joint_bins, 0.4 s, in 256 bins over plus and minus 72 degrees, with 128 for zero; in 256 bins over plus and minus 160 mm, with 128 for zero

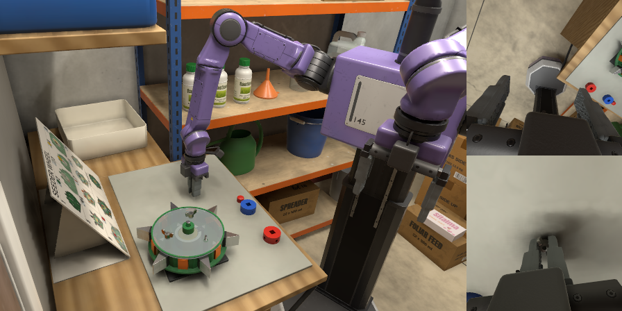R joints 128 39 -21 109 152 13 173, 340 -476 26, 0 0 -100, -26 -96 0, 13. L joints 156 -2 18 83 20 -88 44, 525 124 422, 0 0 -100, 0 -100 0, 94. Torso joints 828. Base. Camera 1067 184 770, -70 -49 -52, -61 79 7

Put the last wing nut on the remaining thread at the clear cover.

141 128 126 134 105 136 96 0 128 128 128 128 128 128 128 255 128 128 128 128
